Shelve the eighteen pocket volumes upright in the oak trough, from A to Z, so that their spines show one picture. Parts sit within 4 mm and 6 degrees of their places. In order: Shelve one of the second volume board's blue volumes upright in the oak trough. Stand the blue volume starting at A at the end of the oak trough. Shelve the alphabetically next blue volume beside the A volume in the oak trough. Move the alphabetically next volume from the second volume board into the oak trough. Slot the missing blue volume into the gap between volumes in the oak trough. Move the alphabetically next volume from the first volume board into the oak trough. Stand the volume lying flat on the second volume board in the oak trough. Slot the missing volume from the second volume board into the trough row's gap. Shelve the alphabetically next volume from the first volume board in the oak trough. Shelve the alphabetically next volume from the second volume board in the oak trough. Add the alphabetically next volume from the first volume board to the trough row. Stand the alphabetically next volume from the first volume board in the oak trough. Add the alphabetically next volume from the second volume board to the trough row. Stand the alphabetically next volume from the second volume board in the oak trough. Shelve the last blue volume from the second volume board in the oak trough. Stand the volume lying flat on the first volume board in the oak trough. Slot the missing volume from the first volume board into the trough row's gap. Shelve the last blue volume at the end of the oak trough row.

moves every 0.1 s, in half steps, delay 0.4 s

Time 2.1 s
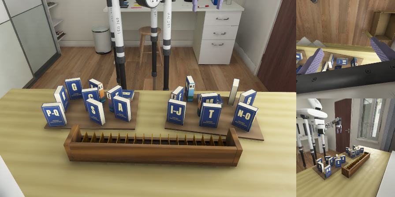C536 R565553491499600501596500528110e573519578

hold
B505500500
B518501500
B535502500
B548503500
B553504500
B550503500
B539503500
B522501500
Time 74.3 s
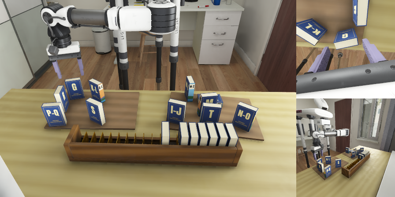C536 R421600430502600500403502474076e510541414

R500522500500500503500
R500542500
R500550500
R499540498
R500524500
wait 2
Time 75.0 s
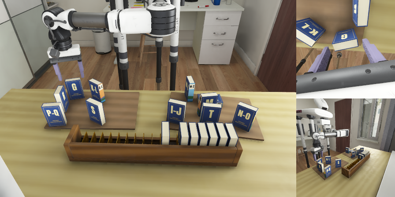C536 R421604430501600501403501474076e510543414

hold
R499500498500500500480
hold
R500500500
hold
R500498500500500500493
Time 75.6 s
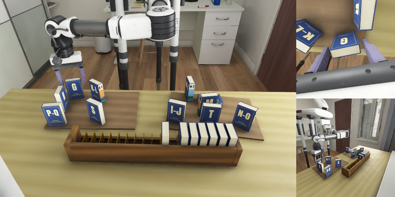C536 R421610430501600501403501474076e510546414

hold
hold
R500500500
hold
hold
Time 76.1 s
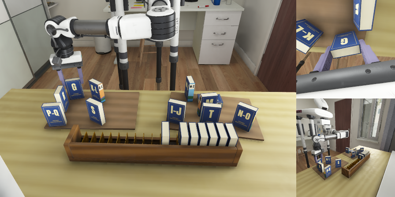C536 R421609430501600501403501474060e510546414

R500488500
R500470500e502492499
R500432500
R503398500
R512372492500506500500
R526370481500514500500
R553396458500530500500e553462507
R580430437500544500500e580480511
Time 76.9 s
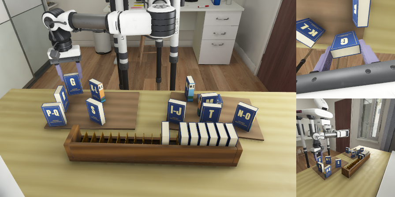C536 R421601430500600501403501474060e510543414

R603468421502556499500e602478518
R611488414499562498500e607484525
R614498412499564498500e603508526
R614502412500564500500e594506531
R614500412502564499500e588492536
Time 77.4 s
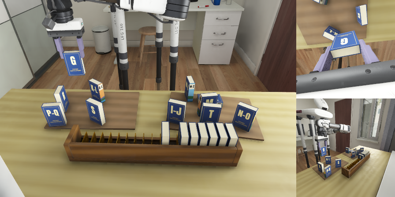C536 R433575420500600501400500497060e520531415

R614500412499564498500e578494536
R614498412499566498500e566512531
R614500412500566500500e556512529
R614500412500564500500e551492533
R612500413500564500500e540486529
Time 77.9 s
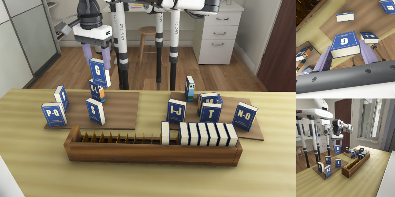C536 R461575398500600501413500550060e545530423

R611498414499564498500
R608500417500562500500
R600504423500556500500
R588510431500550500500
R572518442499542498500
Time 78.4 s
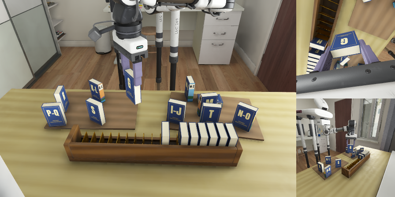C536 R490575375500600501453499588060e559530430

R556526455499534498500
R539528469499524498500
R524524479500516500500
R512514490500510500500
R503508495
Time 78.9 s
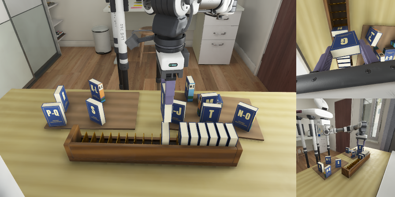C536 R512577358500600502494498600060e562532432

R502502499
hold
hold
hold
hold
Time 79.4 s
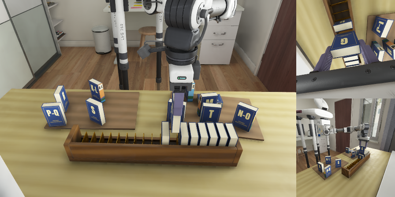C536 R517582354500600502505498600060e562535431

R498498501
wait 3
R500520500
R499542498
R499562498498498501500
R499566498
R502568499
R500562497
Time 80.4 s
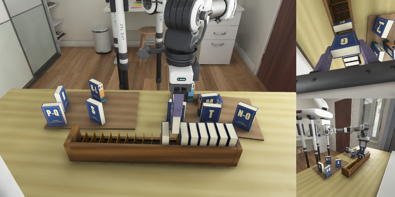C536 R517584354500600502505498600060e562535431

R500556497
R499548498
R500538500
R501528502
R501514502
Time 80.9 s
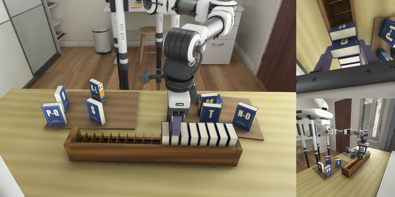C536 R516600354500600501504499600060e563543432

hold
R500502500
hold
hold
R500502500500500500516
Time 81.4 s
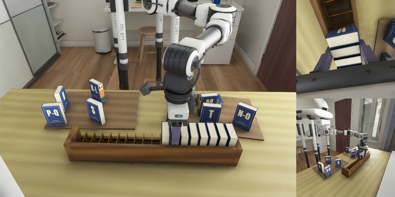C536 R516608354500600501504499600060e563548432

hold
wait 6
R500486500
R500472500
R501454504500498500500
R502450512500490500500
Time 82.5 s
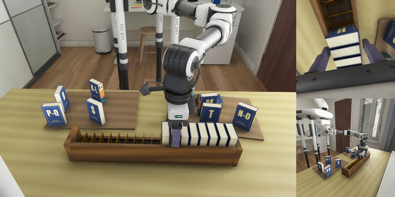C536 R517608354500600501504499600076e563548432

R506464532500468500500
R510486555502444499500
R513498578502420499500
R516502594500406500500
R517506601500398500500
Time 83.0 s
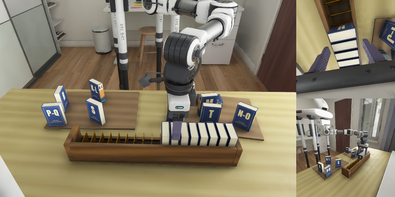C536 R517600355500600501502499600076e564544432

R517508598500400500500
R514508582501416502500e544512555
R512508563501434502500e535512544
R508506540501458502500
R504504520502478499500
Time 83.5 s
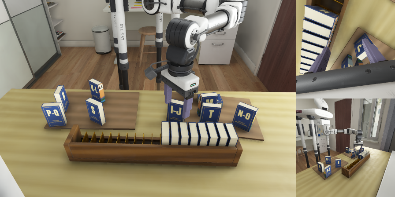C536 R520599374500600500439500579076e577543445

R501502507
hold
hold
R498522501
R500542503498498501500
